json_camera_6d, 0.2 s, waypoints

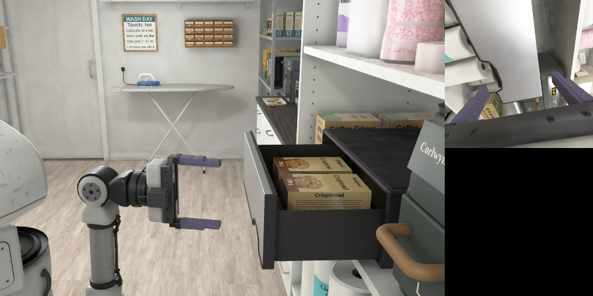R -15 85 790, 98 6 -16, 1 -96 -28, 110. Camera 386, 0 -96 -28
{"arm": {"position": [-0.015, 0.085, 0.790], "rotation": [0.173, -0.276, 0.945, 0.007, -0.960, -0.281], "gripper": 0.110}}

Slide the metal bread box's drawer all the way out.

{"done": true}
